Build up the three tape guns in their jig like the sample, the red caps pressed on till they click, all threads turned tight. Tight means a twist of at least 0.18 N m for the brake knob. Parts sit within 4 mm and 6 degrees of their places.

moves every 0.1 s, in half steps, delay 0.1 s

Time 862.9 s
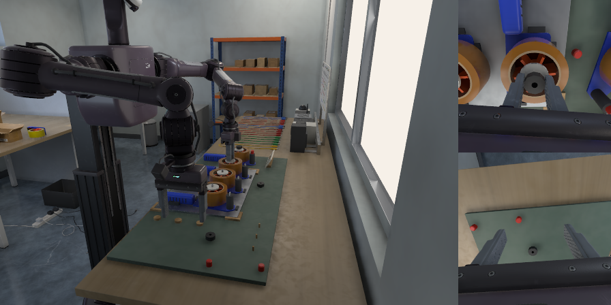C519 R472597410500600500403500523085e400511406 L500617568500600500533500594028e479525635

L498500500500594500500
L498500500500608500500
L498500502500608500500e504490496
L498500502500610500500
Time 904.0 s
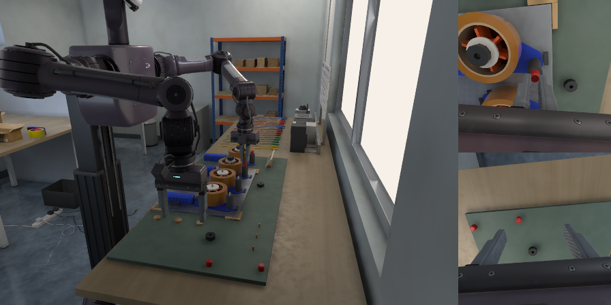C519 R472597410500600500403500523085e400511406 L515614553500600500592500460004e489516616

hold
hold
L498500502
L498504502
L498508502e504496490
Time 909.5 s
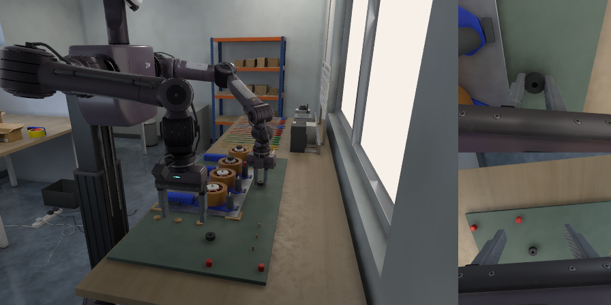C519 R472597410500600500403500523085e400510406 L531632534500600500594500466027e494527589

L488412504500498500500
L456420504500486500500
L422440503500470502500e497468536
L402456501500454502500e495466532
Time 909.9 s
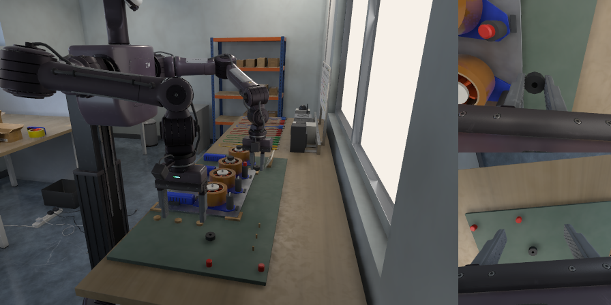C519 R472597410500600500403500523085e400510406 L527616534501600500595499470027e494519596

L394468502500442502500e495470522
L394480504500438502500e496478512
L402486501500438502500e498476502
L420506503500436502500e500496496
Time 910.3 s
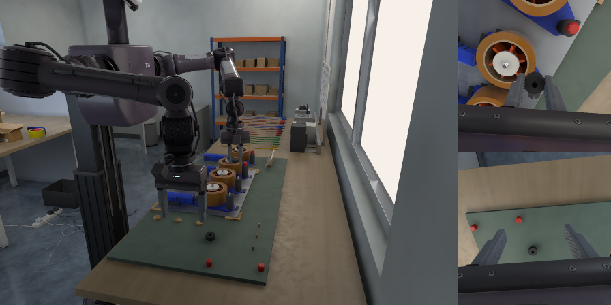C519 R472597410500600500403500523085e400510406 L502608534501600500599499516027e493512602

L444522502500440502500e502516494
L470526501500452502500
L488520502500466500500
L496510502
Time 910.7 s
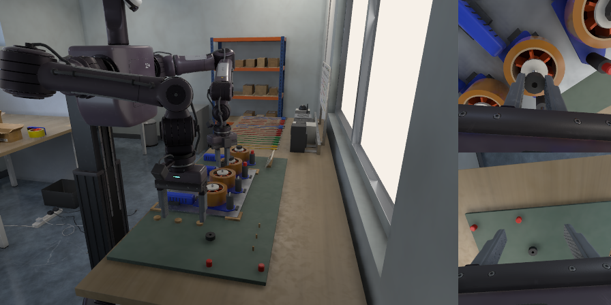C519 R472597410500600500403500523085e400511406 L492612534500600500584500554027e493513602

L498502502500496500500
hold
hold
L498500502
L498504504498500500500
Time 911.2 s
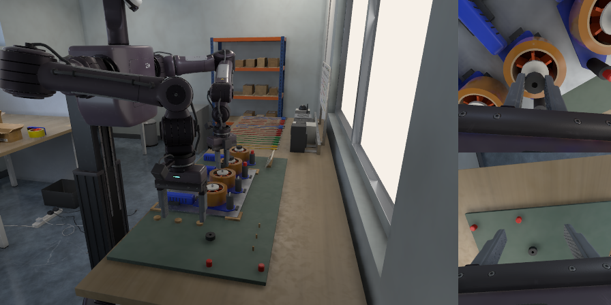C519 R472597410500600500403500523085e400511406 L492613534500600500582500557027e493515601

L498508504
L498508504
L498508502
L498510502
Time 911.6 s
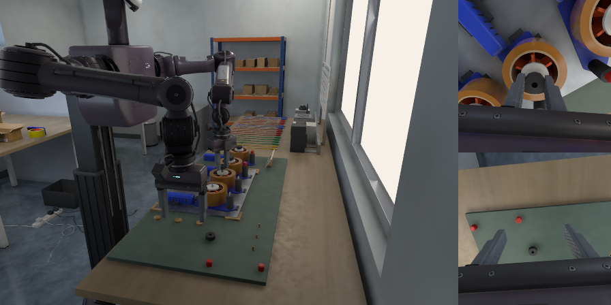C519 R472597410500600500403500523085e400511406 L492615534500600500582500558027e493516602

L498510502
L498506502
hold
hold
hold
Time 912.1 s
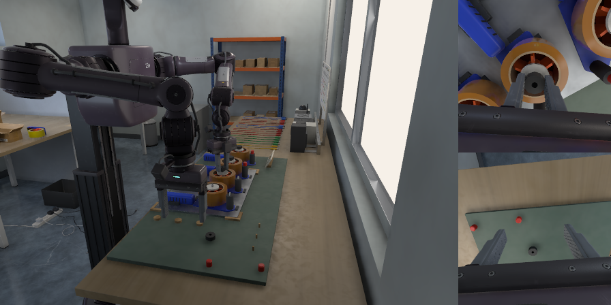C519 R472597410500600500403500523085e400511406 L492617534500600500582500557027e494517601

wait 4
L498498502500544500500
L498498502500588500500
L498500502500602500500e502476490
L498500502500604500500
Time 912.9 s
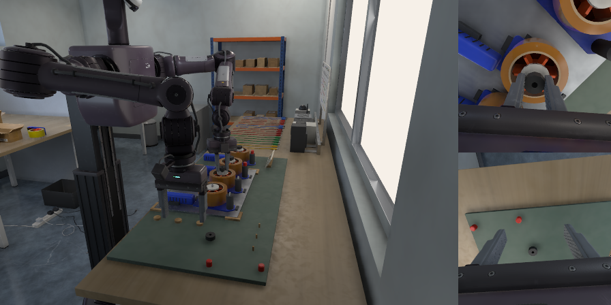C519 R472597410500600500403500523085e400511406 L492617534500600500596500528027e494515601

L500500502500604500500
L500498502500604500500e497474484
L500498502500604500500
L500498502500604500500
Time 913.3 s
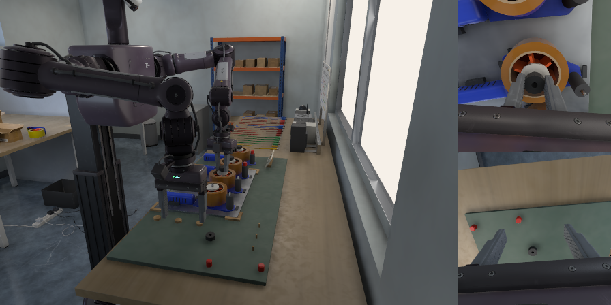C519 R472597410500600500403500523085e400510406 L492617534500600500582500442027e493510598

L500500502500604500500e497470480
L500500502500604500500
L500500502500604498500
L500500502498604500500
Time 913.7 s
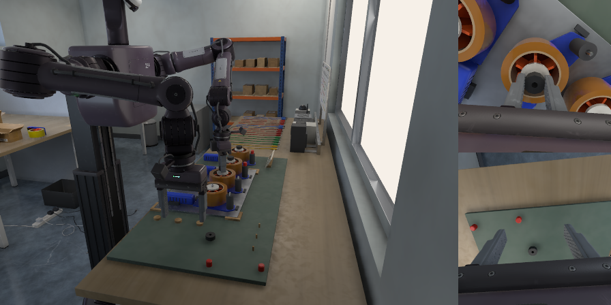C519 R472597410500600500403500523085e400511406 L492617534500600500516500401027e493504594

L500500502500604500500e498488488
L500500502500604498500
L500500502498606500500e500500500
L498498502498604500500e500502500
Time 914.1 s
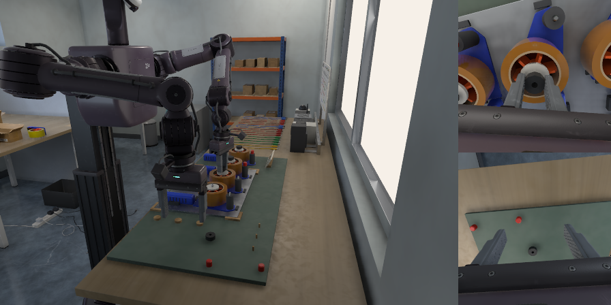C519 R472597410500600500403500523085e400511406 L492617534500600500448500414027e492500592

L498498500498604500500e502506500
L498500500500604500500
L498500500498604500500e502506502
L498500502498604500500
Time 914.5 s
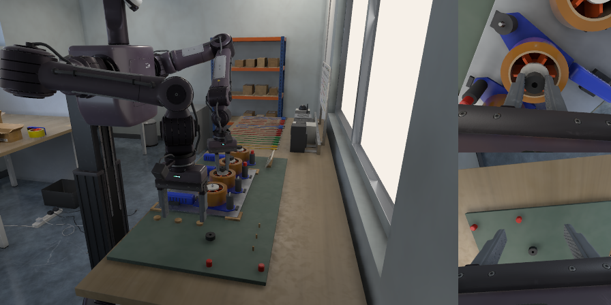C519 R472597410500600500403500523085e400510406 L492617534500600500403500477027e492499591

L498500502498604500500e500504500
L498500502500604500500e500500496
L498500502500604500500e502506502
L498500502498604500500
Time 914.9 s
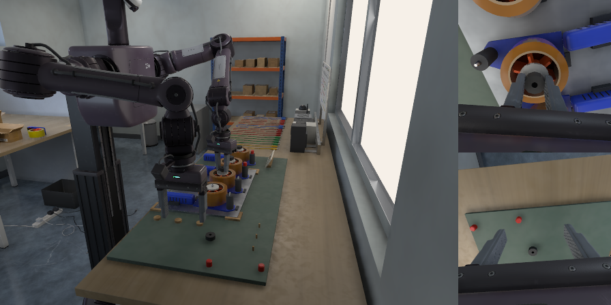C519 R472597410500600500403500523085e400511406 L492617534500600500422500562027e492500592

L498500502498604500500
L498500502500598500510
L498500502500562500509
hold
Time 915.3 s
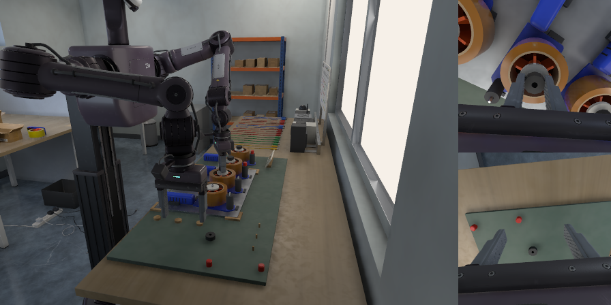C519 R472597410500600500403500523085e400511406 L492617534500600500483500599027e491497589

hold
hold
L498498502
hold
L498498502
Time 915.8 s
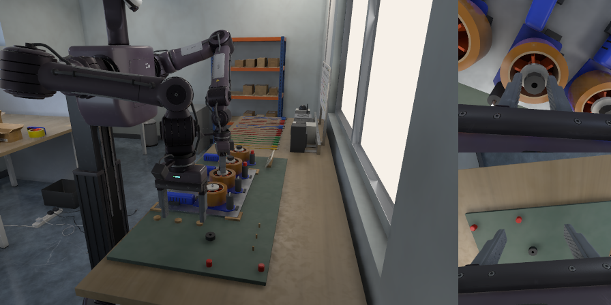C519 R472597410500600500403500523085e400511406 L492617534500600500487500599036e491496589

hold
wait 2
L498498502500454500500
L498498502500408500500
L500500504500392500500
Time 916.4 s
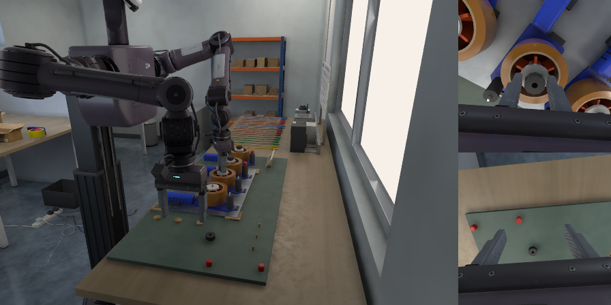C519 R472597410500600500403500523085e400511406 L492617534500600500473500596036e491497590

L500500504500390500500
L498500502500390500500
L498500502500392500500
L498500502500392500500
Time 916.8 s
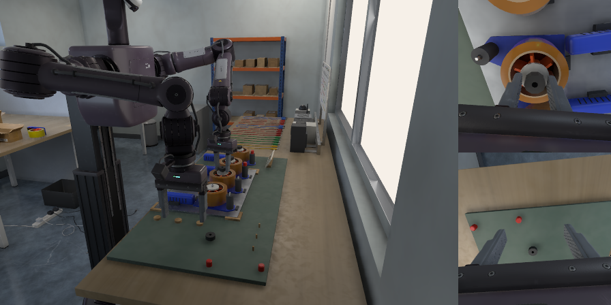C519 R472597410500600500403500523085e400511406 L492617534500600500410500544036e493504595

L498498502500390500500e502522508
L498498502500390500500
L498498502500390500500
L498500502500392500500
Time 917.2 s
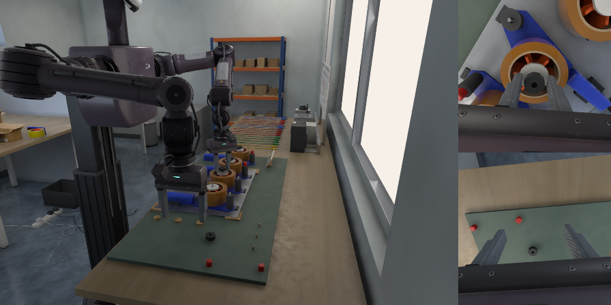C519 R472597410500600500403500523085e400511406 L492617534499600500407499463036e493510598

L498500502500392500500
L498500502500390500500
L498500502500390500500e500522504
L498500502500392500500
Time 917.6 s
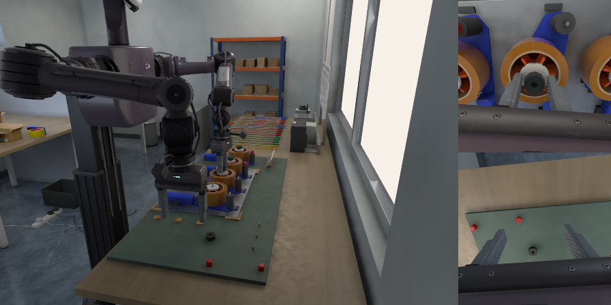C519 R472597410500600500403500523085e400511406 L492617534500600499465499406036e494517601

L498498502500392500500
L498500504500390500500
L500498504500390500500e502500496
L498498502500392500500e502494492
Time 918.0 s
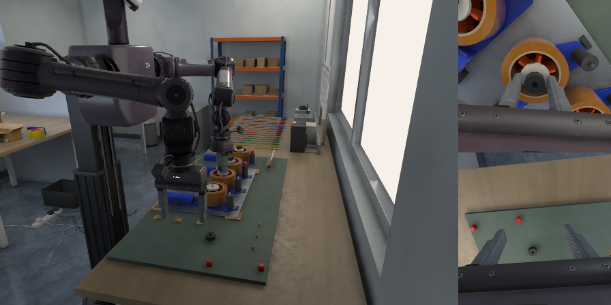C519 R472597410500600500403500523085e400510406 L492617534500600499555500417036e493522603

L498498500500392500500e502502494
L498500502500390502500e502498494
L498500502500390502500
L498498502500390500500e502500496
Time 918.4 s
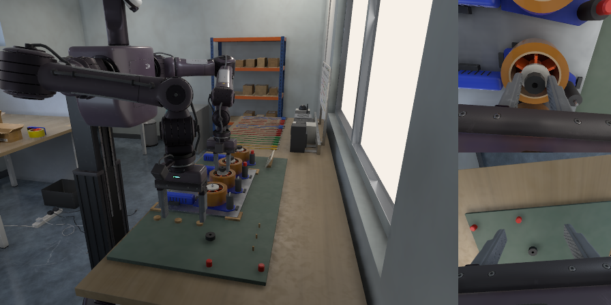C519 R472597410500600500403500523085e400511406 L492617534500600500599500485036e493521603

L498500504500390500500e502494494
L500498502500392500500
L498498502500400500500
L498500504500438500500
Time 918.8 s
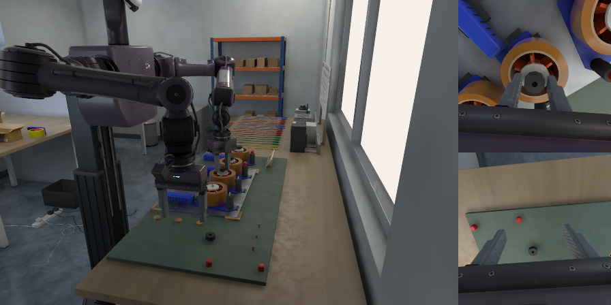C519 R472597410500600500403500523085e400511406 L492617534500600500578500563036e493521603

L500498502498478500500
L498500502
L498500502500500500484
hold
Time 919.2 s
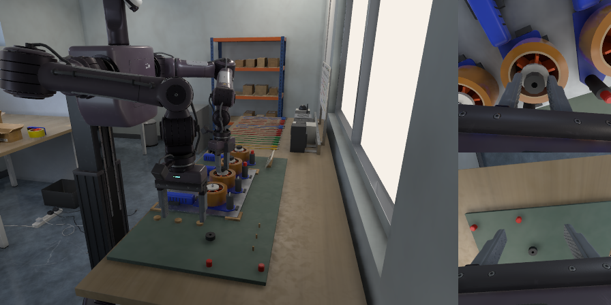C519 R472597410500600500403500523085e400511406 L492617534500600499565501576036e493524604

L498498502
hold
hold
hold
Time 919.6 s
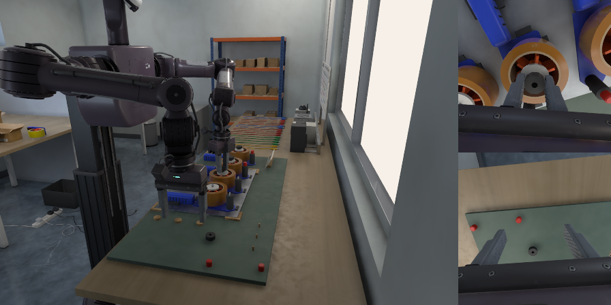C519 R472597410500600500403500523085e400511406 L492617534500600500565500576028e493524604

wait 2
L498498502500546500490e504462486
L498498502500594500500
L498498502500610498500e501466482
L498498502500608500500
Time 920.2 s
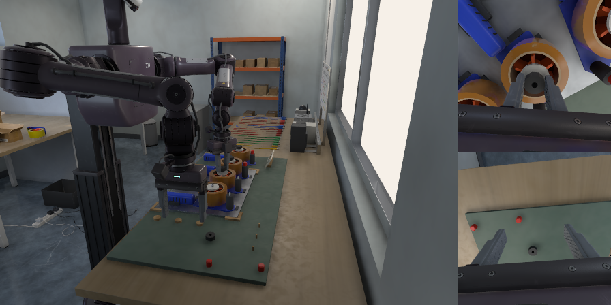C519 R472597410500600500403500523085e400510406 L492617534500600500587500549027e494518602

L498498502500608500500
L498498502500610498500
L498498502500610498500
L498498502500610500500
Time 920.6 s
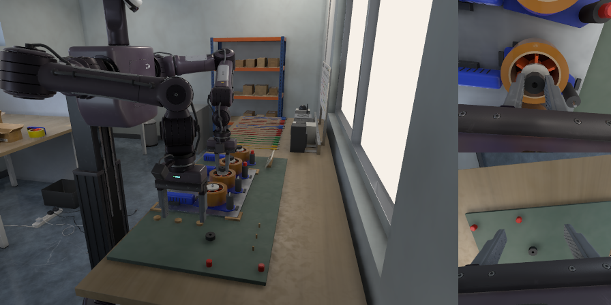C519 R472597410500600500403500523085e400511406 L492617534500600500595500469027e494513600

L498498502500608500500
L498498502498608500500e497472484
L498498502498610500500
L498498502500610500500
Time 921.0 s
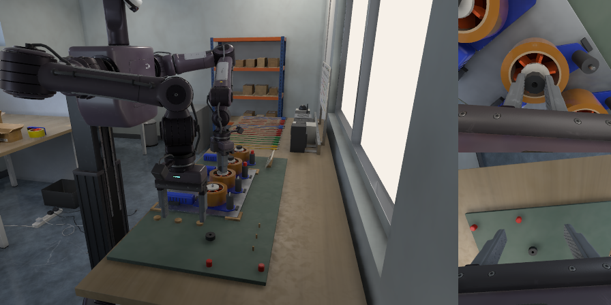C519 R472597410500600500403500523085e400511406 L492617534500600500540500408027e493508597

L498498502500610498500
L498498502498610500500e495472482
L498498502500608500500
L498498502500608498500e498486486
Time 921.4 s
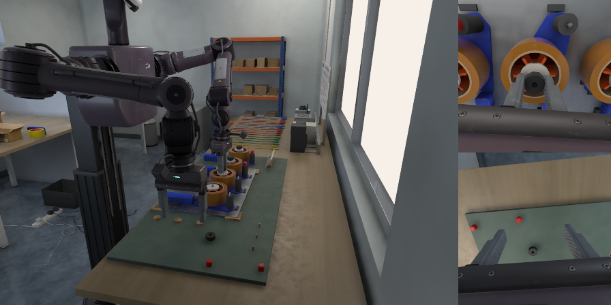C519 R472597410500600500403500523085e400511406 L492617534500600500468500405027e492502593

L498498502498610500500e500502500
L498498502498610500500e502510506
L498498502500610500500
L498498504500610500500e500500496
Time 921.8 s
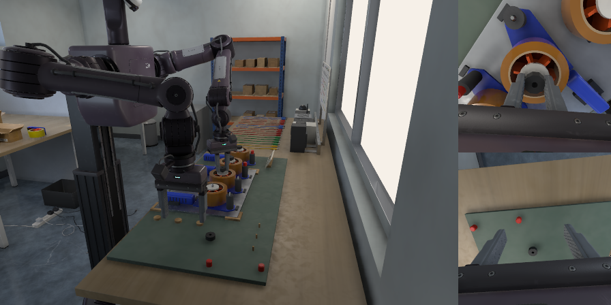C519 R472597410500600500403500523085e400511406 L492617534500600500405500470027e492501593

L498498504500608500500e500502500
L498498502500608500500e500500496
L498498502500610500500e500498496
L498498502500610500500
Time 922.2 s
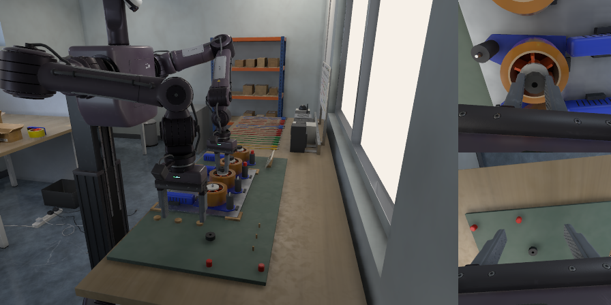C519 R472597410500600500403500523085e400511406 L492617534500600500413500550027e492500592

L498498502500610500500
L498498502500602500510
L498498504500562500509
L498498504500522500500
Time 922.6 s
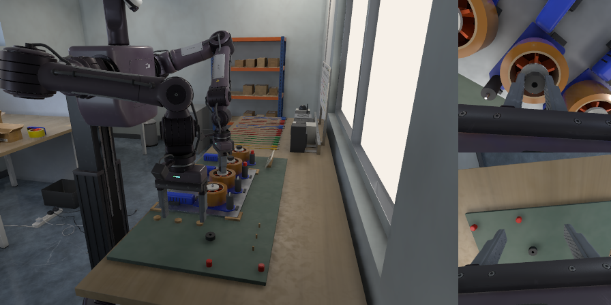C519 R472597410500600500403500523085e400511406 L492617534500600500477500597027e491496589

hold
hold
hold
hold
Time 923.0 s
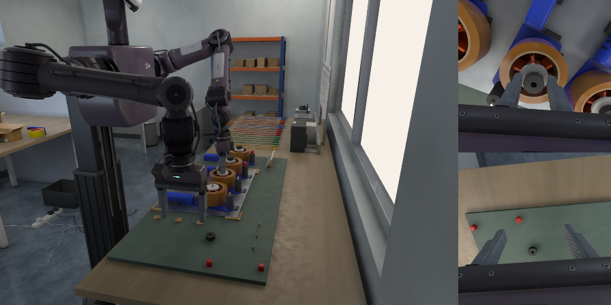C519 R472597410500600500403500523085e400511406 L492617534500600500487500599036e490495588

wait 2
L498500502498454500500
L498500502498406500500
L500498504500392500500
L500498502500392500500e506524512
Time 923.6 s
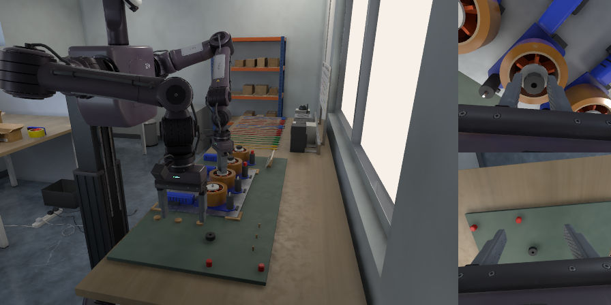C519 R472597410500600500403500523085e400511406 L492617534500600499454500589036e491498591

L498500502500390500500
L498500502500390500500
L498498502500392500500
L498498502500392500500
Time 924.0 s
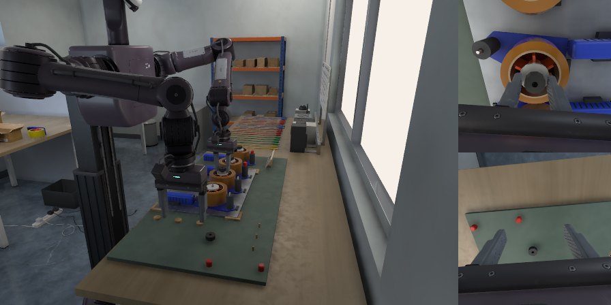C519 R472597410500600500403500523085e400511406 L492617534500600500403500525036e493504595

L498500502500390500500
L498500502500390500500e502524508
L498498502500392500500
L498498502500392500500
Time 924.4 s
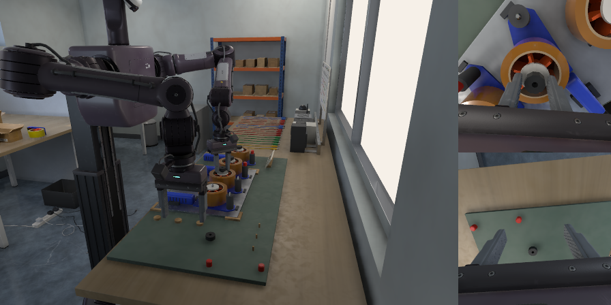C519 R472597410500600500403500523085e400511406 L492617534500600500411500454036e493511598

L498500502500390500500
L498500502500390500500
L498500502500390500500e500522504
L500500502500392500500
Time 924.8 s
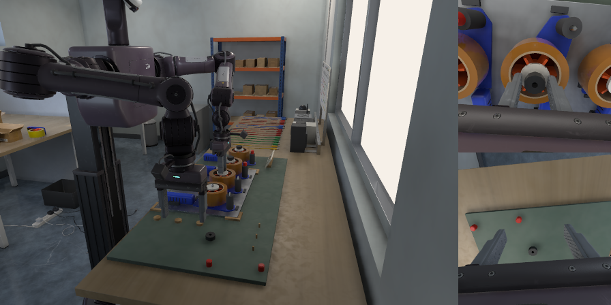C519 R472597410500600500403500523085e400511406 L492617534500600500485500401036e494517601

L498498502500392500500
L498498502500390500500e500520502
L498500504500390500500e502500496
L498500502500392500500
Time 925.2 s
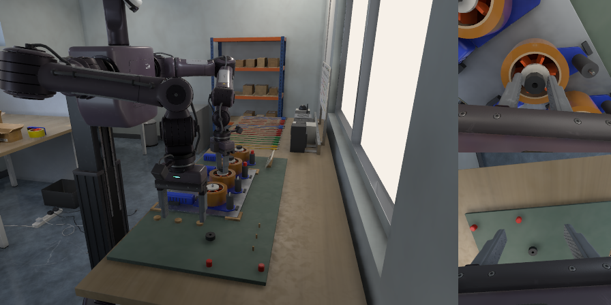C519 R472597410500600500403500523085e400511406 L492617534500600500564500423036e493521603

L498498500500392500500e500506500
Re508490502 L498500502500390500500e500494496
L500498502500390500500
Re508500502 L498498502500390500500e500502498
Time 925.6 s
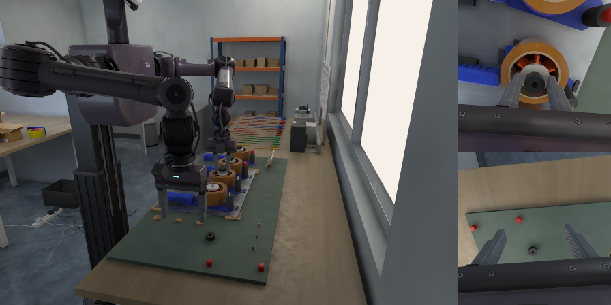C519 R472597410500600500403500523085e400510406 L492617534500600500600500495036e493521602

Re510498502 L498498504500392500500e500494498
L498500502500400500500
L498500502498438500500
L498498504498478500500
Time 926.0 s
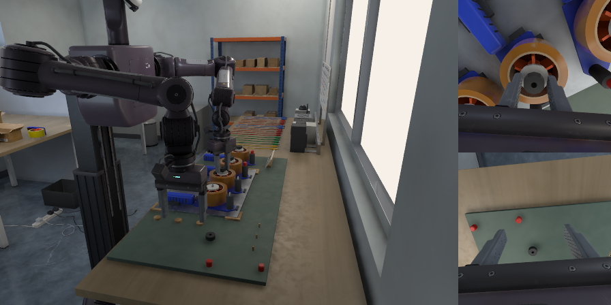C519 R472597410500600500403500523085e400510406 L492617534500600500572500569036e493522603

L498498502
L498500502500500500483
hold
hold
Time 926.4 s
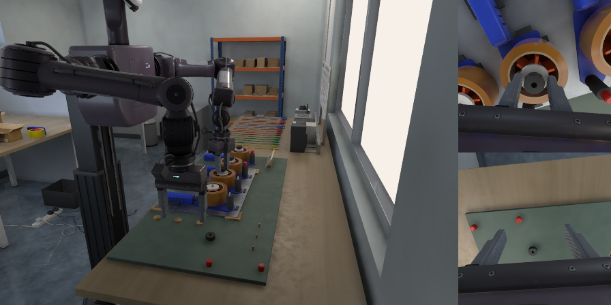C519 R472597410500600500403500523085e400510406 L492617534500600499565500576036e493523603

hold
hold
hold
hold
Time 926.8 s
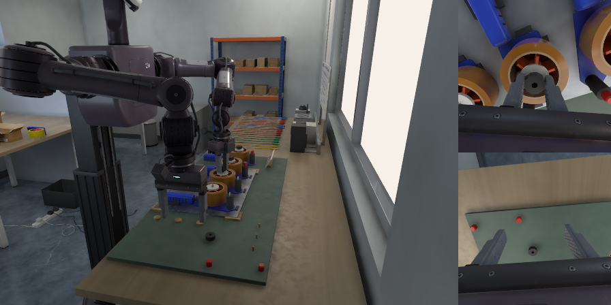C519 R472597410500600500403500523085e400510406 L492617534500600500565500576028e493523603

hold
L498498502500546500500e502486492
L498498502500592500500
L498498502500608500500
L498498504500610500500e502472486
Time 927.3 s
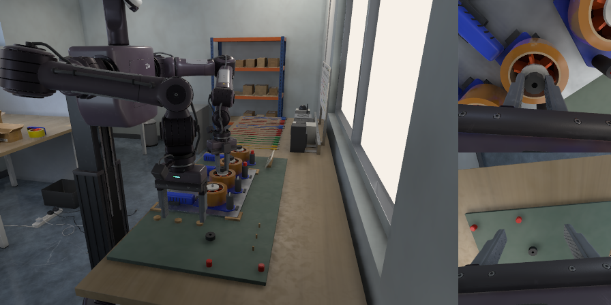C519 R472597410500600500403500523085e400510406 L492617534500600500587500550028e493520603

L498498504500610500500
L498498504500610498500
L498498502500610498500
L498498502500608500500e499472480
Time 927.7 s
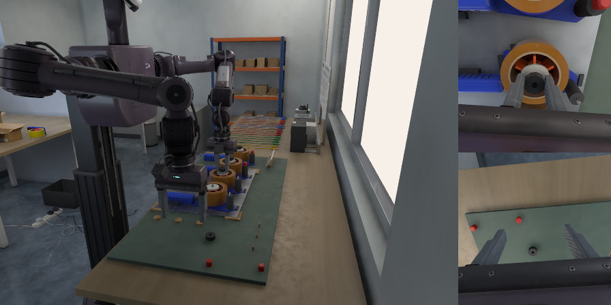C519 R472597410500600500403500523085e400510406 L492617534500600500591500459028e494515601

L498498502500610500500
L498498502500610498500
L498498502500610498500
L498498502500610500500e497470478
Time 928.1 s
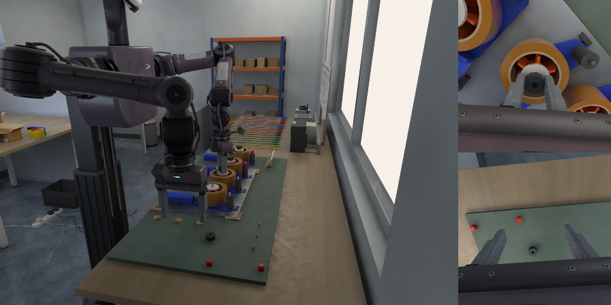C519 R472597410500600500403500523085e400510406 L492617534500600500530500405028e493509598

L498498502500608500500
L498498502498608500500
L498498502498610500500e495474482
L498498502500610500500e497482484
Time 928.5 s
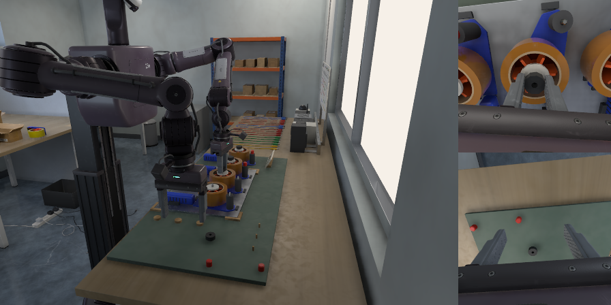C519 R472597410500600500403500523085e400510406 L492617534500600500450500414028e493503594

L498498502500610500500e500496492
L498498502498608500500e500504500
L498498502498608500500
L498498502500610500500e500500496
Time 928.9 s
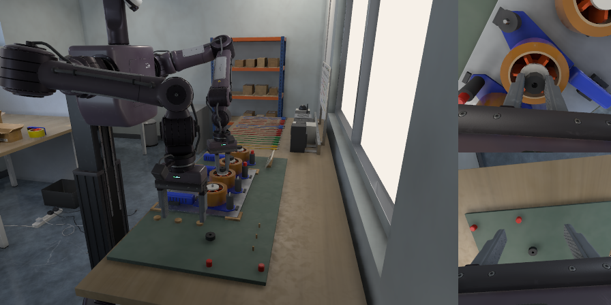C519 R472597410500600500403500523085e400510406 L492617534500600500405500469028e492501592

L498498502500610500500e502506500
L498498502500610500500e502506502
L498498502500610500500
L498498502500608500500e500498496
